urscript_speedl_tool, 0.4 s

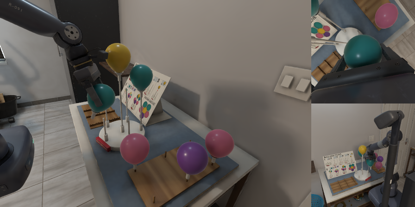R -191 238 507, 37 93 -2, 13 -7 -99, 98. Base. Camera 1340, 2 45 90, 100 -5 0

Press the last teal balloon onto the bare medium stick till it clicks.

speedl(in_tool([-0.012, -0.244, -0.062, -0.45, 0.27, 0.71]), a=5)
rq_move(42)
set_base([0.000, 0.000, 0.000])
